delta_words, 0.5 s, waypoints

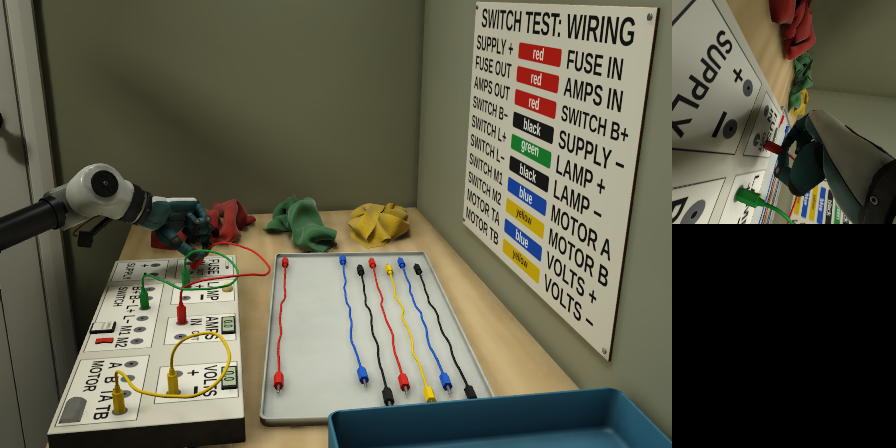R -221 436 1143, 74 64 -20, 26 1 97, 0, tips 17 36 106, 19 52 108, 7 45 63, -10 42 56, -22 42 50. Base. Camera 503, 0 31 95, 100 0 0

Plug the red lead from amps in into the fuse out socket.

R left 13 up 7 tipnear 1 tipright 3t501505497i501494497m500499501r499501500l500500500
